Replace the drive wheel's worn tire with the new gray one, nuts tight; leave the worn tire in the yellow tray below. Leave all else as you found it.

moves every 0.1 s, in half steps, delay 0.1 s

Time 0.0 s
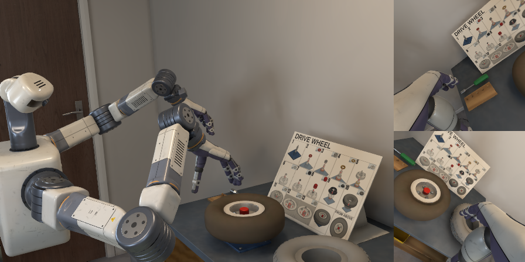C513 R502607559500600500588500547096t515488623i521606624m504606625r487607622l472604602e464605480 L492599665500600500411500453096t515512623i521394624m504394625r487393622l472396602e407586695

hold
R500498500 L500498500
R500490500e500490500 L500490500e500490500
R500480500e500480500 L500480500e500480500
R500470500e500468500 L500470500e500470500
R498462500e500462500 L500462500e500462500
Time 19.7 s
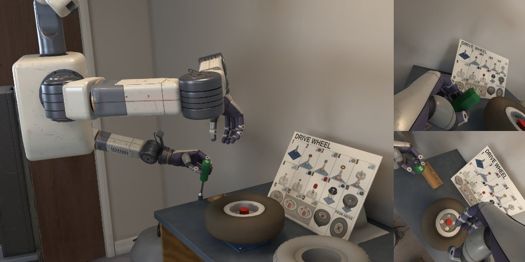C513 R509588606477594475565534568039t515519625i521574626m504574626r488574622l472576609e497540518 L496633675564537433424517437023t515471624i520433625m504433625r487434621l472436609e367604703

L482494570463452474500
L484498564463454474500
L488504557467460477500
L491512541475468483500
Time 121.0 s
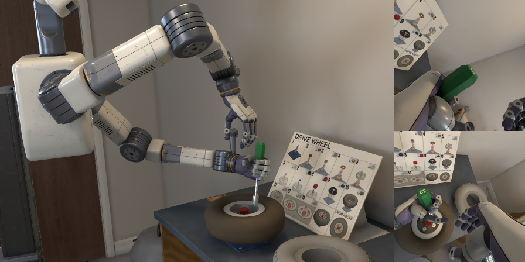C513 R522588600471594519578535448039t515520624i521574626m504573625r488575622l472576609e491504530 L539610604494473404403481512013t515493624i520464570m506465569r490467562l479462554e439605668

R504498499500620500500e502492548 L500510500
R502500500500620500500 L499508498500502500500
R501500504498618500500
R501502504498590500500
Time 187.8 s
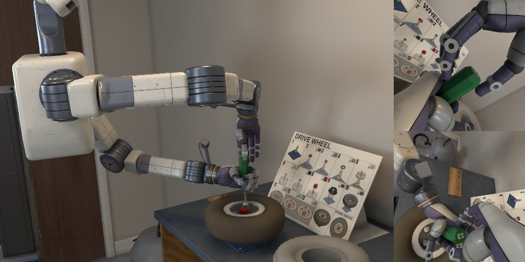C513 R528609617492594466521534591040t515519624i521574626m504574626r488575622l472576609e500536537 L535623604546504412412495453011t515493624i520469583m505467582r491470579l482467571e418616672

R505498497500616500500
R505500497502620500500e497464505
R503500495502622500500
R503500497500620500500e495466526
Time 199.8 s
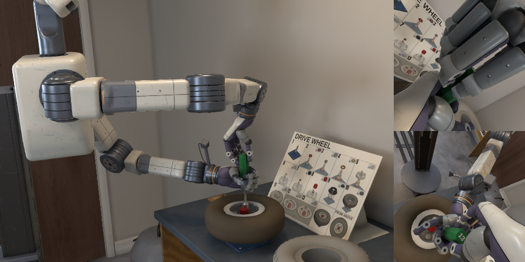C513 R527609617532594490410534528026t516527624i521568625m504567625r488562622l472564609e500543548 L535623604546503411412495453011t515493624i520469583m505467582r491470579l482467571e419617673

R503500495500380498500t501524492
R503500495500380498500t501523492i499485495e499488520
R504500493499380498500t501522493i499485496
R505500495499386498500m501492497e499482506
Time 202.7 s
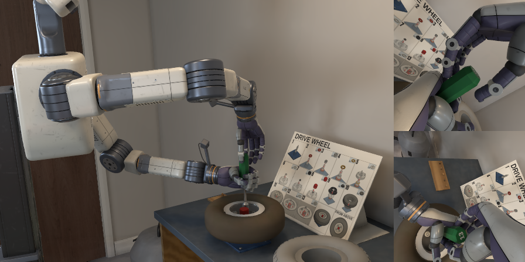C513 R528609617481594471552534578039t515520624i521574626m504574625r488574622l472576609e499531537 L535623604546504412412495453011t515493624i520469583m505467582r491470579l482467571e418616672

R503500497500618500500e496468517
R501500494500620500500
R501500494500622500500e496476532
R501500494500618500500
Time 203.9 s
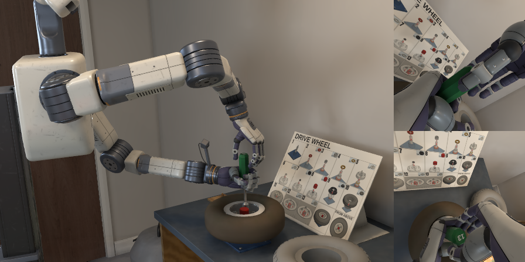C513 R528609617467594511589534471037t515520624i521572626m504574625r488573622l472575609e498525544 L535623604546503412412495453011t515493624i520469583m505467582r491470579l482467571e419616672

R500500502500472500500t500504500i500494500m500495500r500494500l500495500e500496494
R501500502500450500500t500499500i500498500m500495500l500495500
R501500504500420500500t501516496i500490497m500496499r500495500l500494500
R499502506500394500500t503534488i499482494m500493497e503514474
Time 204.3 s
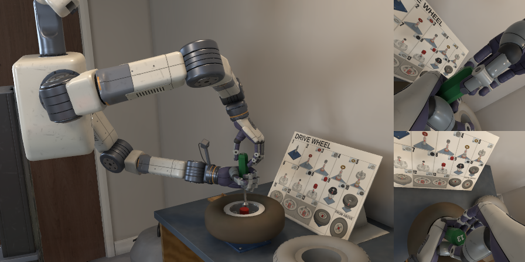C513 R528609617466594502594534494030t515522624i521568626m504567625r488566622l473568609e499526542 L535623604546503412412495453011t515493624i520469583m505467582r491470579l482467571e418616672

R497500505500382500500t505543481i499476491m500491496
R495500505500378500500t505538483
R495502503500380500500t505536484i500473490m501488495r500498500l500498500e504534483
R493502502500382500500t504531487i500476492m501490496
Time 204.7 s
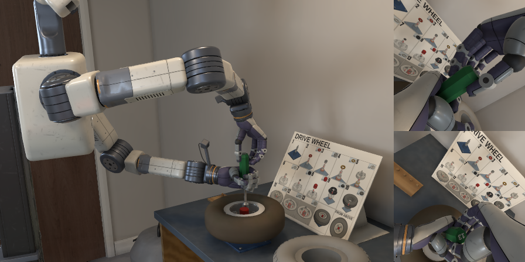C513 R528609617475594477569534564024t515528623i521569626m503567625r488563622l473565609e499531537 L535623604546503412412495453011t515493624i520469583m505467582r491470579l482467571e418616672

R492502500500384502500t503525491i499480494m501492497
R492502498498384501500t503519494i497483495m501494498e503536511
R495502497498384501500t502514496i497486496m501496499e503532521
R494502499498380501500t502512497i498487497
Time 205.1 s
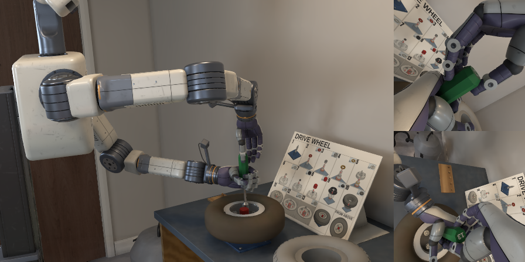C513 R528609617500594466502534594025t515528624i522569626m504566624r488561622l473563609e500538538 L535623604546504412412495453011t515493624i520469583m505467582r491470579l482467571e418616672

R495502497498378500500t501510498i498488498m501498500
R495502495500378500500t501513497i499486497e501518537
R498502493498378500500t501516496i499485496m500498499
R500500494498378500500i499487496
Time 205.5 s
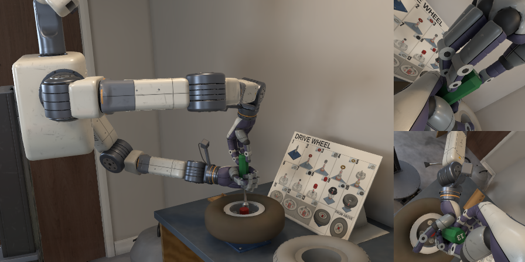C513 R527609617525594477432534565026t515526624i522568626m504565625r488561622l473563609e500543544 L535623604546503412412495453011t515493624i520469583m505467582r491470579l482467571e418616672

R500502494498378500500t502516496e498504541
R501502494498378500500t503516496
R501500494499378498500t503517495i499486496e497488528
R503500495500378498500t503519495i499485496m501497500
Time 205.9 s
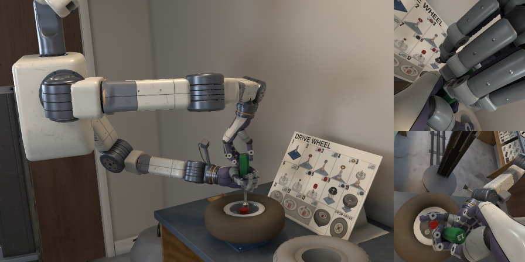C513 R527609617534594503406534492025t515526624i522568626m503565624r488561622l473563609e499543551 L535623604546503412412495453011t515493624i520469583m505467582r491470579l482467571e418616672

R505500495500380500500t503520494m501497499
R505500495500382500500i498484495e502488509
R504502499499416498500
R504502501500462498500t503518495
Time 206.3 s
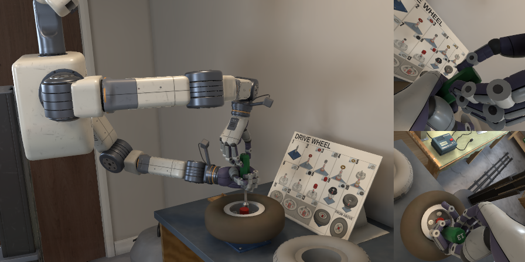C513 R528609617521594527442534426025t515527624i521568626m504566625r488561622l473563609e499541552 L535623604546503412412495453011t515493624i520469583m505467582r491470579l482467571e418616672

Rt503519494
Rt503518495i499485496
R500500500t502514497i500487497m501498500
hold
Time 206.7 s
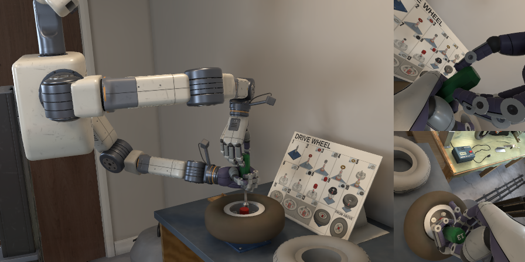C513 R528609617519594529449534421025t515526624i521568626m504565624r488561622l473563609e499541552 L535623604546503412412495453011t515493624i520469583m505467582r491470579l482467571e418616672

hold
Rt502513497 L501496496
R502502500500500500500t502512497i498488497m500499500 L502494490
Rt502510498 L502494492
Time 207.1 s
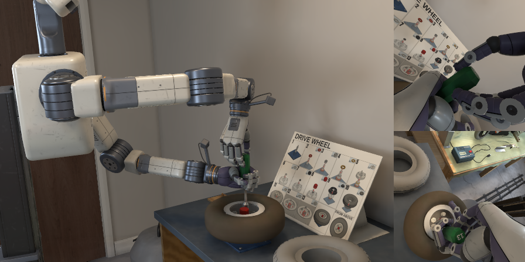C513 R528609617519594529448534421025t516526624i522568626m504565625r488561622l473563609e499541552 L535622603547504412412495453011t515493624i520469583m505467582r491470579l482467571e419616672

hold
Rt501512497
Rt501514496i499487496
L499498496
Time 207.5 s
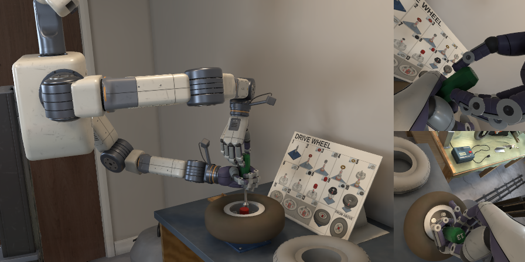C513 R528609616518594528448534421025t516526624i521568626m504565625r488561622l473563609e499541552 L535622603546503411412495454011t515493624i520469583m505467582r491470579l482467571e419616672

Ri499486496m500498499 Li500499494m500501491r500502489l500501491
Rt501516496i499485496
Rt502519494i499483495m501496499 Li500499494m500500492r500500491l500500492
Rt502520494 Li500498495m500498494r500498494l500498495
Li500498495m500497495r500497495l500498496
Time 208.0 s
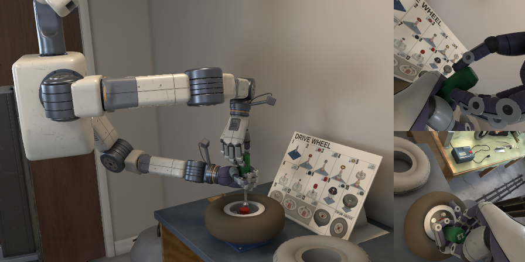C513 R528609616518594528448534421025t516527624i521568626m504566625r488561622l473563609e499541552 L535622603546503411412495454011t515493624i520467576m506468573r491471568l481468561e419616672

Li500498496m500497496r499497496l499497496
Rt502519494 Li500497495m500496496r499496496l499497497
Ll499497497
Li500497495m500496496r499496496l499497497
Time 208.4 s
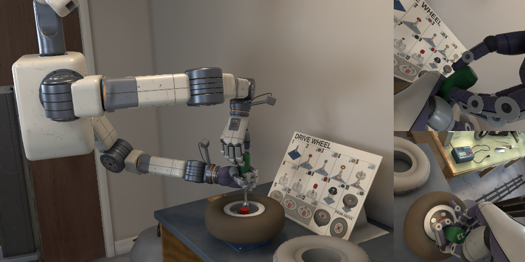C513 R528609617518594528448534421025t515527624i521568626m504566625r488561622l473563609e499541552 L535622603546503411412495454014t515493624i520465571m506465570r491468564l479463556e419616672

Lm500497495l499497496
Lr500497496l499497497
Lm500497495r500497495
hold
R500502502500508498500t501514496i499487497m500497499
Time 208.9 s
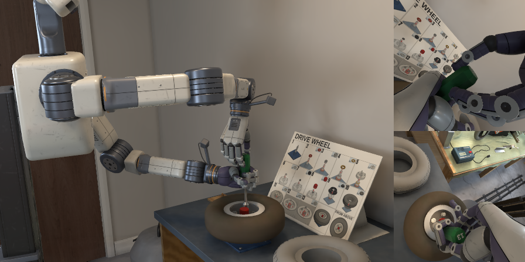C513 R528609617518594528448534421025t515527624i521568626m504566625r488561622l473563609e499541552 L535622603546503411412495453014t515494624i519464571m506465569r490467562l478459552e419616671

R497502503500542498500t500505499i500496499m500499500
R497498505502580499500t500499500i500501500m500501500r500501500l500501500e502506500
R497478505502604500500t502497500i500503500m500503500r500504500l500504500
R495452503502610500500t502495500i499505500m500506500r500506500l500506500
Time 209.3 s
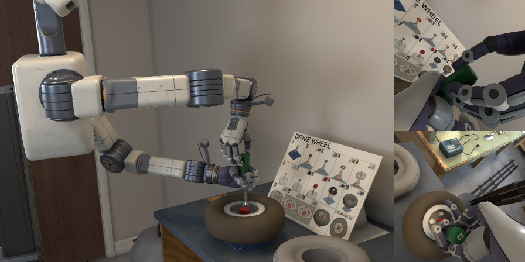C513 R528609617528594520424534445028t513525624i522570626m504566625r488562622l473564609e499541552 L535622603546503411412495454014t515493624i519464570m506465569r490467562l478459552e419616672

R479428493500608500500t502484500i499515499m500516500r500520500l500519500e503466457 L500500500
R461420482500608500500m500515500r500517500l499517500e504454435 L498496500e497502497
R453422474500610500500t500490500i500508499r500513499l501512500e500456419 L498486500500500498500
R455434474500610500500m500504500r500506499l501506500e496460420 L498478500
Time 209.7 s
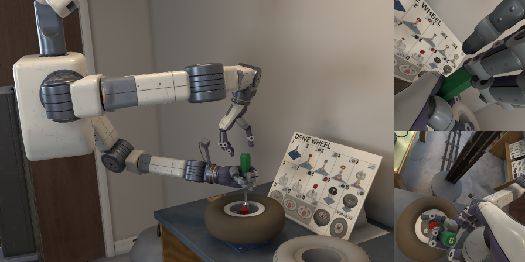C513 R523595614534594495407535512058t516511624i521585625m504582625r488580622l472582610e500534541 L535621603546503412412495453014t515493624i519464571m506465569r490467562l478459552e419616672

R475462485500608500500e495470441 L498466501
R492486498500610502500r500502500e494478457 L496458507500498500500e509486531
R503500505500610502500e494482467 L491458529500492500500e489494528
R505502503502602500500 L481468551502484500500
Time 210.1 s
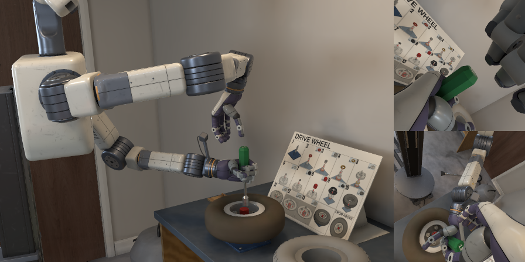C513 R518588611522594473441535573060t515509624i521584625m504584625r488585621l473587610e498529532 L534614604547503412412495452014t515493624i519464571m506465569r490467562l478459552e419614677

R505510495504568499500 L468476576500474500500
R504522485507534498500 L459486595500466500500
R509546471509516496500 L456494606500464500500m500496496r500496497l501503503e412528498
R518564461512516493500e492526444 L458504609500464500500r501496497e413522494
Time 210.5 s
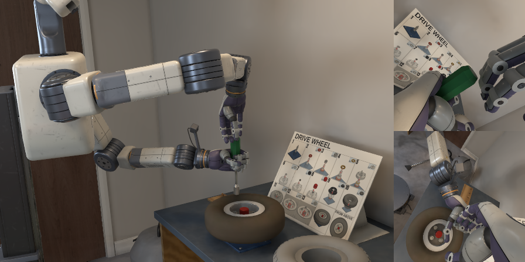C513 R519591609510595470476532592060t515509624i521584625m504584625r488585621l473587610e498530524 L528610620563503423423495437014t515494624i519464571m506465569r490467562l478460552e405619679

R526584449517520490500e487536431 L461516610500466498500l501503503e417518487
R529592441519524488500e481544423 L464528606500470498500m500497495r501496496l502503503e421518471
R527600437521526489500e476554424 L464540606500476500500e424520460
R526600440521526489500e474552431 L465546605500478500500m500497494r501497495l501501500e433516456
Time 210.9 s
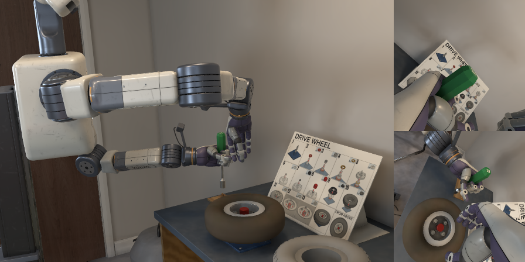C513 R524608600512597479492522597060t515509624i521584625m504584625r488585621l473587610e494538510 L521614643578503438438496422014t515493624i520464571m506464569r491466563l480464557e388622675

R521594450519522490500 L467550605500478500500e444510459
R518592461514516493500 L468552607500478500500e454508455
R512578476510510494500 L469550606498478500500e465508452
R508564485505506497500 L469550604500478500500
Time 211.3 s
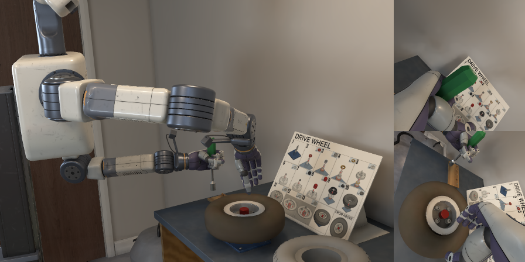C513 R528627590516598489507510599060t515509624i521584625m504584625r488585622l473587610e490547502 L515623665587503450450496413014t515493624i520464571m506465569r491466563l480464556e379624667

R504544493 L469550597500480500500
R501530496 L472550586500482500500
R500514500 L480550563500488500500
L490550541500492500500
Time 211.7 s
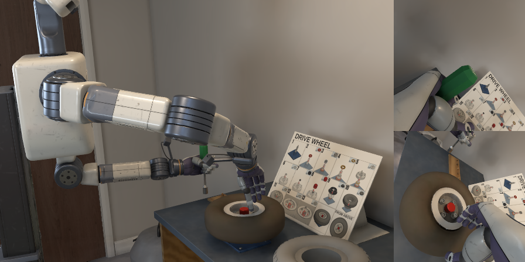C513 R529635589516598490509508599060t515509624i521584625m504584625r488585622l473587610e490551503 L509634684592503462462496408014t515494624i520464571m506465569r491466563l480464556e378625656

L497538518
L499528504
hold
hold
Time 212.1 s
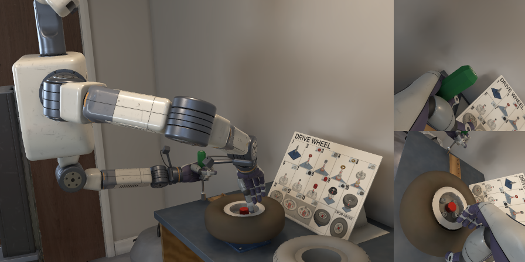C513 R529636589516598490509508599060t515509624i521584625m504584625r488585622l473587610e490551503 L508641688593503464464496407014t515493624i520464571m506465569r491466563l480464556e381626650

L500500500
L500500500500498502500
hold
hold
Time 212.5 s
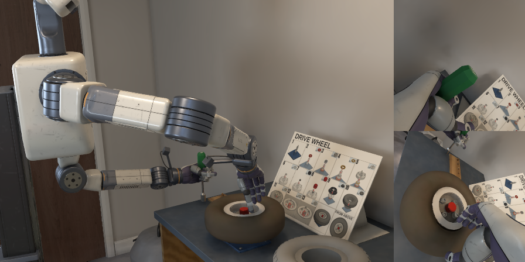C513 R529636589516598490509509599060t515509624i521584625m504584625r488585622l473587610e490551503 L508641688593503464465495407014t515493624i520464571m506465569r491466563l480464556e381626650

L500500500
L500502500
L500504500500500498500
L500508500
L500510500500500498500
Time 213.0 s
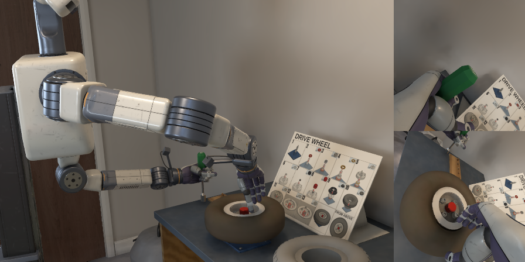C513 R529636589516598490509509599060t515509624i521584625m504584625r488585622l473587610e490551503 L508642688593502464465495407014t515494624i520464571m506465569r491466563l480464556e382626648

L500510502500500498500
L500506502500500498500
L500504500e502500500
Le499500504
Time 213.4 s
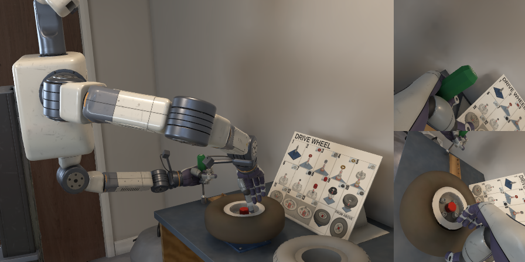C513 R529636589516598490509509599060t515509624i521584625m504584625r488585622l473587610e490551503 L508643688593501464464496407014t515493624i520464571m506465569r491466563l480464556e384626646

L498500500500500500500
hold
hold
Rl499501499
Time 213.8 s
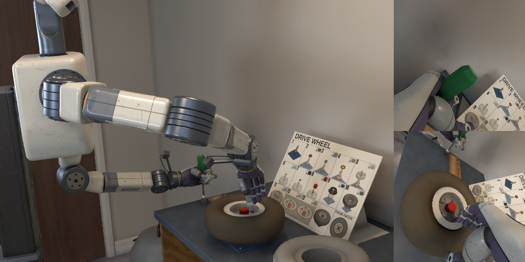C513 R529636589516598490509508599060t515509624i521584625m504584625r488585622l473587610e490551503 L508644688593501464464496407014t515493624i520464571m506465569r491466563l480464556e383626646

Rt500498501i500503501m500495499r500499500
Rt500492501i498510501m500479490r500484495l501493500
Rt500485500i496516500m501466472r501462478l504471495
Rt500483498i495516498m502468458r502461459l507453474
Rt500487498i496510498m501482466r502475457l505463456
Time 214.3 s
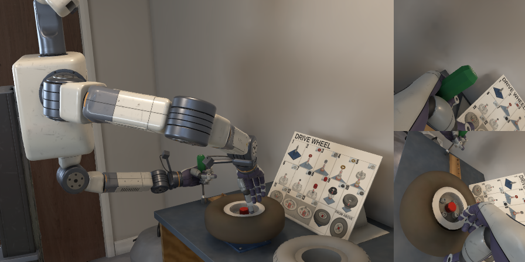C513 R529636589516598490509509599064t515497625i518599626m505554604r488555607l475565607e490551503 L508644688593501464464496407014t515494624i520464571m506465569r491466563l480464556e383626646

Rm501494483r502492472l503484461
Rm501498493l500500478
Rm500500495l500501494
Rr500501496l500501496 Lt500502500i500502505m500501507r500502507l501501506
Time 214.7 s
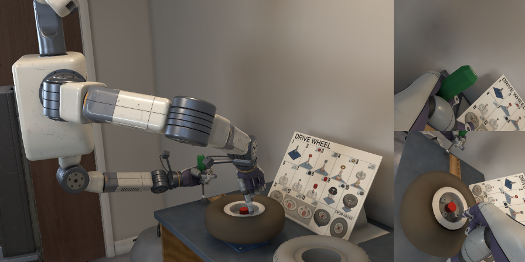C513 R529636589516598490509508599071t515488623i515604624m506543577r490540570l479539562e490551503 L508644688593500464464496407014t515493624i520464571m506465569r491466563l480464556e383626646

Lt500499500i500501506m500497512r500499511l501499509
Rr500500498 Lt500499500i501496511m500497512r499498512l500499509
Rr500500499 Li502495512m500495513r498497512l497498510
Li502494511m500494512r498495512l498497510
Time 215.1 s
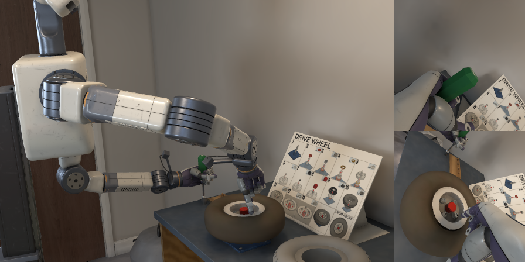C513 R529636589516598490509509599071t515488623i515604624m506544575r490540567l479539559e490551503 L508643688593500464464496407015t515493624i520463580m506463581r491466575l480464566e383626646

Li501493511m499493512r499494512l498496510
Li500492511m499492512r500493512l499495510
Li499491510m500490511r500492511l499494509
Li500489510m500489511r500490511l500492509
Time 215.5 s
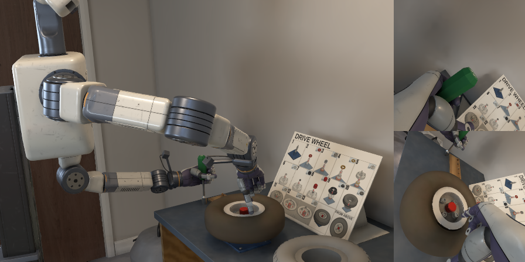C513 R529636589516598490509509599071t515488623i515604624m506544575r490540566l479539559e490551503 L508643688593501464464496407024t515493624i521454595m504454598r489459591l477459579e383626647

Li500488509m501488510r499489510l500491508
Li500488508m499487509r500488509l500493507
Li500491506m499486508r500487508l500495505
Li500494505m499485507r500486507l500497505
